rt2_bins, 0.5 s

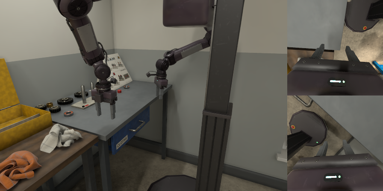R 272 -232 845, 9 0 -100, 70 -71 6, 50. L 356 222 879, 0 0 -100, -100 0 0, 71. Base. Camera -156 828 1237, 43 -84 -32, -89 -45 -1

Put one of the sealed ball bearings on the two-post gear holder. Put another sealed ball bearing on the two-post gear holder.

0 152 89 135 126 134 191 119 128 137 128 128 128 128 90 128 128 128
